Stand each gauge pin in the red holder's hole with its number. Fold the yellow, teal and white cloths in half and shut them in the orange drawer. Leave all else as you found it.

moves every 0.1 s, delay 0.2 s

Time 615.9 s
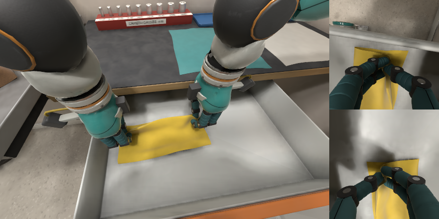C558 R521569287500600499522498403000t500491646i512503647m488505648e591485292 L472570275500600499477501597000t500508645i512500646m488498647e401489267 E492557

hold
hold
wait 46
R501501498 L500501499
R501502497 L500503498
R501503496 L500503498
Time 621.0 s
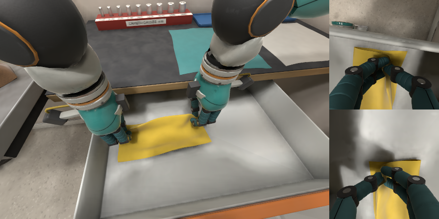C558 R520569287500600498522498403000t500491646i512503647m488505647e591485292 L472570275500600499477501597000t500508645i512500646m488498647e401489267 E492557

R501503495 L500503498
R502503496 L500503498
R502503496 L500503498
R501503496 L500503499
R501504496 L500504499
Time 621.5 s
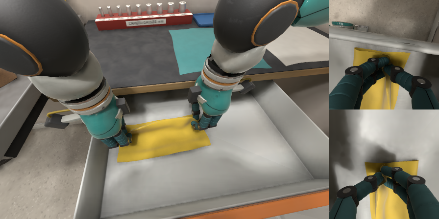C558 R521571285500600498522498403000t500491646i512503647m488505647e591486291 L472571274500600498477501597000t500508645i512500646m488498647e401490266 E492557

R501504497 L500504499
R500504498 L500504499
R500504498 L500504499
R500504498 L500504499
hold
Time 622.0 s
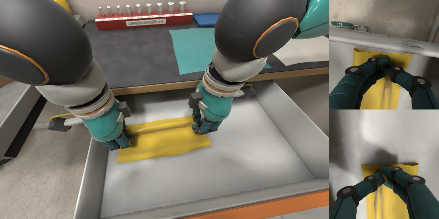C558 R522573284500600498522498403000t500491646i512503647m488505647e591487291 L472573274500600499477501597000t500508645i512500646m488498647e401492266 E492557

hold
R501502500
Lt500469479
hold
hold
hold
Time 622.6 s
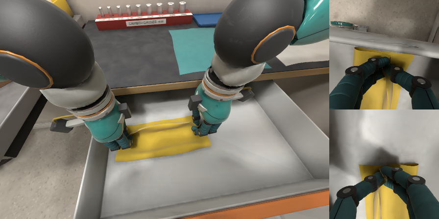C558 R521573283500600499522499403000t500491646i512503647m488505647e591488290 L472574274500600499477501597000t500507645i512501646m488498646e402492266 E492557

hold
hold
L500501500
L500502500
R501501500
hold
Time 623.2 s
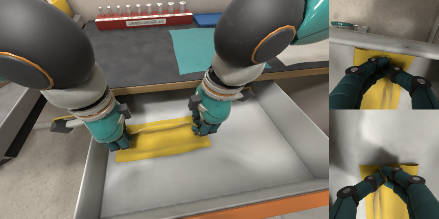C558 R521573283500600499522499403000t500491646i512503647m488505647e591488290 L472574273500600499477501597000t500506644i512500647m488498646e402492266 E492557

Rt500535477
Lm500526484
hold
hold
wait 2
R500501501t500530481i500478487m500477486 L500500501t500475484i500521486m500521487
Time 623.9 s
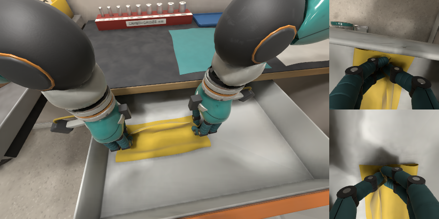C558 R521573283500600499522499403000t500491646i512503647m488505647e591488290 L472574273500600498477501597000t500506644i512500647m488498646e402492266 E492557

R500501503t500513492i500494495m500492494 L500500502t500491494i500504494m500505495
R500501503t500496498i500509499m500507498 L499501503t500507501i500489499m500490500
R500501503t500492500i500513500m500510500 L499501504t500511502i500486500m500487501
R499501503t500490501i500514501m500511501 L499500503t500514503i500485500m500486501
R499500503i500509501m500508501 L499500503t500509502i500490501m500491501
R500500502t500497500i500503500m500503500 L500500502t500503500i500497500m500497500
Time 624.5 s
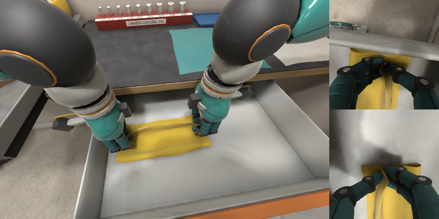C558 R521574284500600498522498403008t500487645i512511646m488512646e591488291 L472574275500600499477501597006t500512645i512489646m488489646e402492266 E492557

R500500501
Rt500501500i500499500 Lt500499500
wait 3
R500497500t500498500i500502500m500502500 L500497500t500502500i500498500m500499500
R500494500t500495500i500505500m500505500 L500494500t500505500i500495500m500496500
R499493499m500504500 L501493499
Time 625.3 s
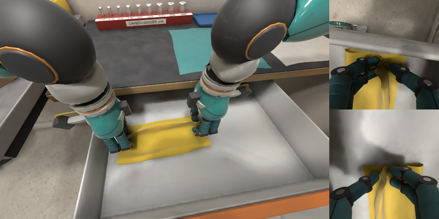C558 R521574285500600499522499403017t500483645i512516647m488516646e591488291 L472574275500600499477501597017t500517646i512484646m488483647e402492266 E492557

R498495498i500503500m500503500 L502495498
R498497496 L504496497m500498500
R497498494 L505497496
R496499494 L506498496
R496499494 L506499496
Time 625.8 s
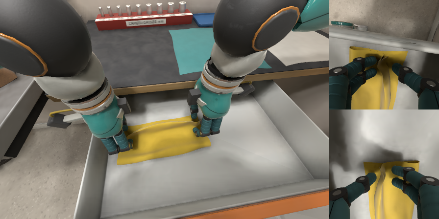C558 R520571284500600499522499403026t500478645i512521647m488521647e591486291 L473571275500600499477501597026t500522646i512479646m488480647e402491267 E492557

R496500494 L505500496
R496500494 L505500495
R496501495 L505500495
R497502495 L505501496
R498504496 L504504497
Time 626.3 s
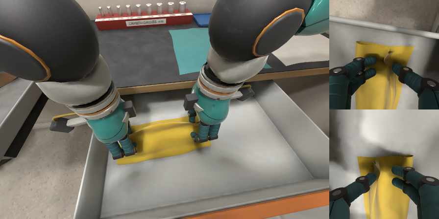C558 R518570281500600498522498403026t500478645i512521647m488521647e589487292 L476571272500600499477501597026t500522646i512479646m488479647e404492267 E492557

R499505498 L502506498
R499506499 L501507499
R499506499 L501506500
R500504500 L500504500
hold
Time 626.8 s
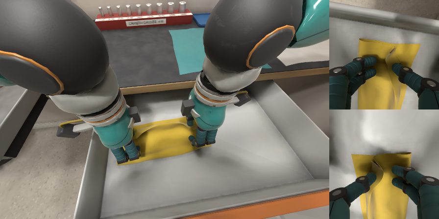C558 R517572279500600498522498403026t500478645i512521647m488521647e587489291 L477573271500600499477501597026t500522646i512479646m488479647e406494267 E492557

hold
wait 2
R500501500 L500501500
R500502500 L500502500
R500502499 L500502500
R500502500 L500502500
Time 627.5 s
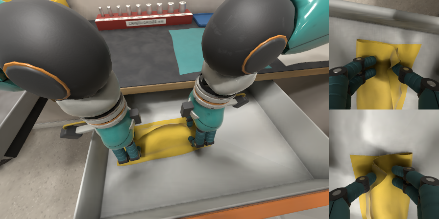C558 R517574279500600498522498403026t500478645i512521647m488521647e587490291 L477574271500600499477501597026t500522646i512479646m488479647e406495267 E492557

R500502500
L500502499
hold
hold
R500502500
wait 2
R501502499501500500500t500499501
L500502500501501500500
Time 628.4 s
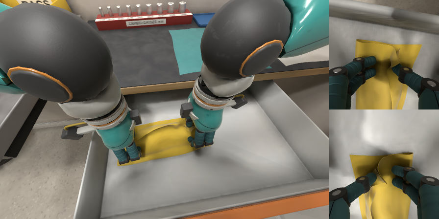C558 R517574279500600499522499403025t500478645i512521647m488521646e587491291 L477575271500600499477501597026t500522645i512479646m488479647e406495267 E492557

hold
R500502500500500500500i500501500
L500502500
hold
Rm500501501
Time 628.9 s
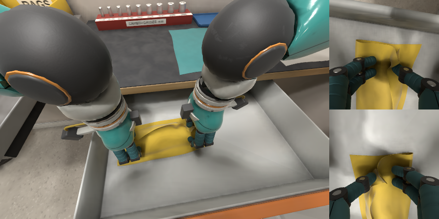C558 R517574279500600500522500403025t500478646i512521646m488521646e587491291 L477575271500600500478500598026t500522645i512479646m488479646e406495267 E492557

hold
Rt500494501i500505501m500505501 Lt500506500i500495500m500495500
R500502501t500484500i500514500m500516500 L500502501t500516500i500485500m500484500
R500502503t500481500m500519500 L499502502t500518500i500483500m500482500
R500502504t500482499i500513500m500519500 L499502503t500517500i500483500m500483500
R500502503t500488499i500509500m500514500 L499502503t500512500i500488500m500488500
R500502503i500507500 L499502503m500492500
R500502503t500507500i500495500m500496500 L499501503t500493500i500505500m500505500
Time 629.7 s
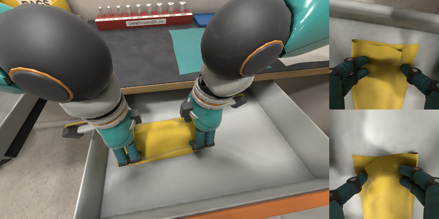C558 R517574280500600500522500403058t500460645i512534646m488536646e587490291 L477575272500600500478500598057t500539645i512464646m488464646e406495267 E492557

R500502503t500523497i500483498m500482498 L499501503t500476496i500518498m500518498
R500501503t500536491i500473494m500471494 L499501503t500463490i500529494m500529494
R499501504t500534488i500473492m500471493 L499501503t500466488i500528493m500528493
R499501503t500522493i500480495m500480495 L499501503t500480493i500519495m500520495
Rt500506500i500491499m500491499 L500500502t500495501i500509500m500509500
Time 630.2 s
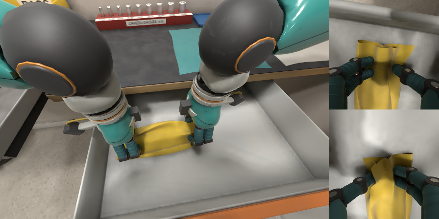C558 R517575281500600500522500403020t500483641i512518643m488521643e587490291 L477575273500600500478500598018t500515640i512480643m488480643e406495267 E492557

Rt500496505i500498502m500498502 Lt500504506i500501503m500501503
Rt500493506i500501503m500502503 Lt500507506i500499503m500498503
Rt500492505m500503503
Rt500494504 Lt500504503i500498502m500498502
Ri500501502m500502502 Lt500503502m500498502
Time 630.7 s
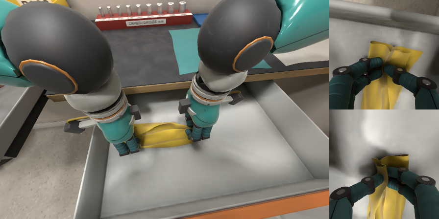C558 R516575282500600500522500403004t500490641i512510643m488511643e587490291 L477575274500600500478500598003t500510642i512489644m488490644e406495267 E492557

Rt500497502i500502502 Lt500503502i500498502
Li500499501
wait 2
R500501500
Rm500502501 Lt500502501m500499500
R500498500t500497500i500505501m500504501 L500498500t500504501i500496501m500496501
R500496500t500493501i500511502m500509502 L500496500t500509502i500491501m500491501
R500496501t500491501i500513501m500511501 Lt500511501i500488501m500489501
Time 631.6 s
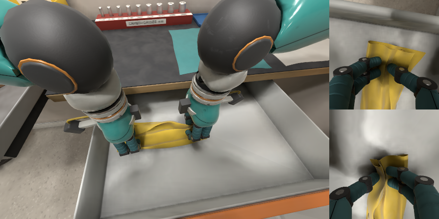C558 R516574282500600500522500403011t500484645i512510645m488513645e587490291 L477575274500600500478500598009t500513644i512487646m488487646e406494267 E492557

L500499500m500491500
R500500500i500506500
Ri500503500
Lt500501500
Rm500501500
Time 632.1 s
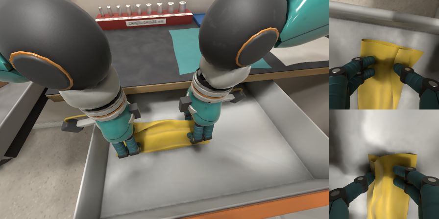C558 R517573282500600500522500403032t500475646i512524647m488524647e587489292 L477574274500600500478500598032t500525646i512476647m488476647e405494267 E492557

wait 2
R500498500 L500498500
R500495500 L500495500
R500492500 L500492500
R500490500 L500490500
R500488500 L499488500
R500487499 L499487500
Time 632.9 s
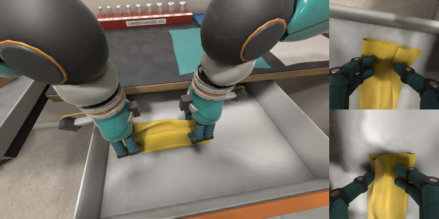C558 R517571282500600500522500403034t500474646i512525647m488525647e587488292 L477572274500600500478500598033t500526646i512475647m488475646e405493268 E492557

R500487500 L500486500
R500487500 L501487500
R500488500 L500489499
R500491500 L500491500
R500494500 L500493500
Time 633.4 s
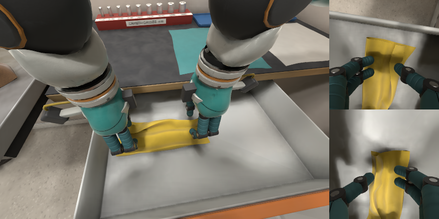C558 R517564282500600500522500403034t500474646i512525647m488525647e588484293 L477564274500600500478500598033t500526646i512475647m488475646e404489269 E492557

R500496500 L500496500
L500498500
hold
hold
hold
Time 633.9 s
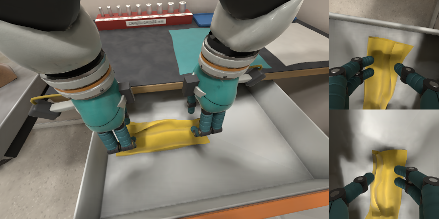C558 R517561282500600500522500403034t500474646i512525647m488525647e588482294 L477561274500600500478500598033t500526646i512475647m488475646e404487269 E492557

R500501501501501500500t500503499i500498500m500498500 L499502501501500500500t500497499i500503499m500502500
R501503501502502500500t500510497i500493498m500493498 L498503502502501500500t500489497i500509498m500507498
R502505501503502501500t500504499i500497499m500497499 L497505503503502500500t500496499i500504499m500502499
R502506501504503501500t500510497i500492498m500492498 L497506504504503501500t500489497i500509498m500509498
R502507502505504501500t500496501i500501501m500501501 L496507504504504501500t500504502i500498501m500499501
R502507503505504501500 L496507505504504501500i500497501
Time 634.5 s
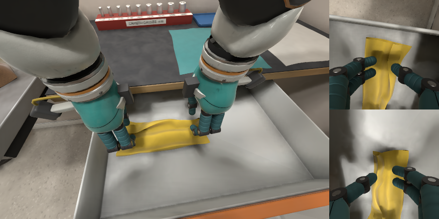C557 R518562281499600503521503402023t500481644i512521646m488521646e590483292 L477562273500600503479497598022t500519644i512480646m488479645e404488266 E492557

R502508503504503501500t500494502 L496508505504503501500
R502508504502502500500 L496509505503502500500e499500499
R501508504501501500500 L497510505t500501500
R501508504 L498509505501501500500
R501508504 L499510504
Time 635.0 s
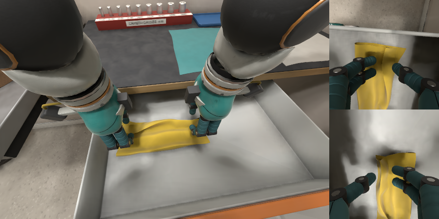C558 R518566284499599510514510401027t500477645i512521646m488521646e590486292 L474567277499600510486490598027t500523646i512479646m488479646e403489268 E492557

R500507504 L499510503
R500507502 L499509502
R500506501 L499507501
R500504500 L500505500
R500503500 L500503500
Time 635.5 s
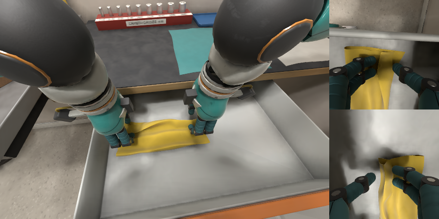C558 R518570286498599510514511402028t500477645i512521646m488521646e590488291 L473572280499599510486490599027t500523646i512478647m488479646e403491267 E492557

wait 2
L500500500
hold
Rt500504500i500496500m500496500 Lt500496500i500504500m500503500
Rt500505500i500495500m500495500 Lt500495500i500505500m500504500
Lt500495500
Rt500505500i500495500m500495500 Lt500495500i500505500m500504500
